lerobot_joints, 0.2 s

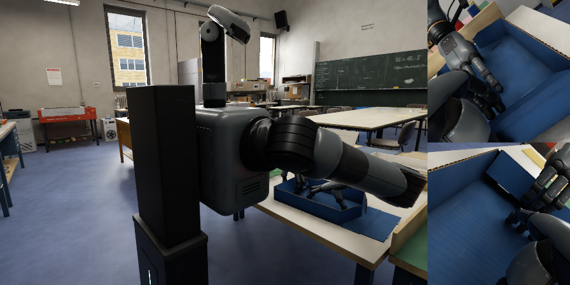R joints 55 39 -59 77 100 -62 -60, 590 -61 799, 0 1 -100, -8 100 1, 96, tips 17 -37 106, 32 130 106, 6 131 107, -20 130 104. L joints 51 53 -56 92 100 -59 -49, 576 109 840, 1 -3 -100, -6 100 -3, 40, tips 16 -19 123, 26 -75 124, 6 -77 125, -15 -79 121. Torso joints 629. Base. Camera -327 -502 1292, 58 79 -22, 80 -60 -2
{"right_j1.pos": 55.2, "right_j2.pos": 39.3, "right_j3.pos": -59.1, "right_j4.pos": 77.5, "right_j5.pos": 99.6, "right_j6.pos": -62.5, "right_j7.pos": -59.6, "right_grip.pos": 100, "right_thumb_x.pos": 16.7, "right_thumb_y.pos": -36.6, "right_thumb_z.pos": 106.4, "right_index_x.pos": 31.8, "right_index_y.pos": 129.8, "right_index_z.pos": 106.4, "right_middle_x.pos": 5.6, "right_middle_y.pos": 130.7, "right_middle_z.pos": 107.4, "right_ring_x.pos": -20.5, "right_ring_y.pos": 130.4, "right_ring_z.pos": 104.3, "left_j1.pos": 51.2, "left_j2.pos": 52.5, "left_j3.pos": -55.6, "left_j4.pos": 92.4, "left_j5.pos": 99.5, "left_j6.pos": -59.2, "left_j7.pos": -49.3, "left_grip.pos": 42, "left_thumb_x.pos": 16.5, "left_thumb_y.pos": -19.5, "left_thumb_z.pos": 123.0, "left_index_x.pos": 26.1, "left_index_y.pos": -75.1, "left_index_z.pos": 124.4, "left_middle_x.pos": 5.6, "left_middle_y.pos": -76.6, "left_middle_z.pos": 125.0, "left_ring_x.pos": -15.5, "left_ring_y.pos": -79.1, "left_ring_z.pos": 121.1, "t1.pos": 628.9, "forward.pos": 0.0, "left.pos": 0.0, "turn_left.pos": 0.0}

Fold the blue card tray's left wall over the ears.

{"right_j1.pos": 55.0, "right_j2.pos": 38.3, "right_j3.pos": -59.4, "right_j4.pos": 75.6, "right_j5.pos": 99.7, "right_j6.pos": -62.6, "right_j7.pos": -60.3, "right_grip.pos": 100, "right_thumb_x.pos": 17.4, "right_thumb_y.pos": -33.9, "right_thumb_z.pos": 109.3, "right_index_x.pos": 32.2, "right_index_y.pos": 129.4, "right_index_z.pos": 106.2, "right_middle_x.pos": 5.6, "right_middle_y.pos": 128.4, "right_middle_z.pos": 109.4, "right_ring_x.pos": -20.6, "right_ring_y.pos": 130.5, "right_ring_z.pos": 104.2, "left_j1.pos": 52.4, "left_j2.pos": 51.4, "left_j3.pos": -56.9, "left_j4.pos": 91.4, "left_j5.pos": 97.9, "left_j6.pos": -60.0, "left_j7.pos": -47.9, "left_grip.pos": 23, "left_thumb_x.pos": 18.5, "left_thumb_y.pos": -38.5, "left_thumb_z.pos": 119.5, "left_index_x.pos": 25.1, "left_index_y.pos": -66.5, "left_index_z.pos": 122.9, "left_middle_x.pos": 5.6, "left_middle_y.pos": -66.5, "left_middle_z.pos": 122.5, "left_ring_x.pos": -15.5, "left_ring_y.pos": -76.2, "left_ring_z.pos": 120.6, "t1.pos": 628.2, "forward.pos": 0.0, "left.pos": 0.0, "turn_left.pos": 0.0}
